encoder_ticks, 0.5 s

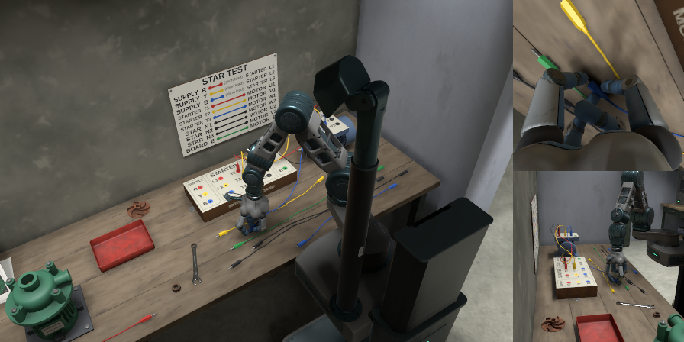R joints 15 -58 29 130 -4 18 128, 431 184 777, 0 8 -100, 12 -99 -8, 0, tips 0 -38 159, 19 0 157, 0 -23 98, -10 0 154. Torso joints 570. Base. Camera -532 624 2006, 67 -32 -67, -49 -87 -7
2220,1383,2383,3523,2007,2250,3504,0,0,-38,159,19,0,157,0,-23,98,-10,0,154,570,0,0,2048

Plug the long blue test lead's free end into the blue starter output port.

2220,1385,2388,3520,2006,2252,3502,0,0,-36,159,11,0,157,0,-24,98,3,0,147,570,0,0,2048
